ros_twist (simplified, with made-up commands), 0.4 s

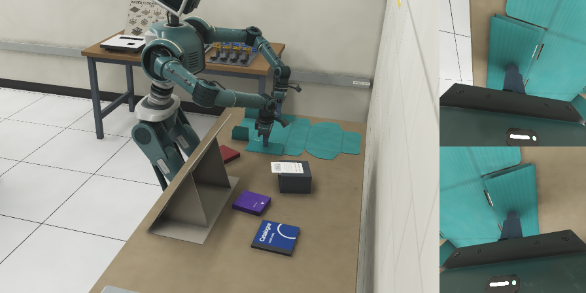R 482 -172 826, 0 19 -98, -3 -98 -19, 0. L 489 165 818, -1 -20 -98, -2 -98 20, 0. Base. Camera 740 -1988 1757, -22 86 -46, 97 25 1

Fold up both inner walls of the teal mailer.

right_twist: {linear: {x: -0.003, y: -0.115, z: 0.127}, angular: {x: -0.46, y: 0.01, z: 0.00}}
right_gripper: {position: 0.000}
left_twist: {linear: {x: 0.011, y: 0.105, z: 0.142}, angular: {x: 0.46, y: -0.01, z: -0.01}}
left_gripper: {position: 0.000}
cmd_vel: {linear: {x: 0.000, y: 0.000}, angular: {z: 0.000}}
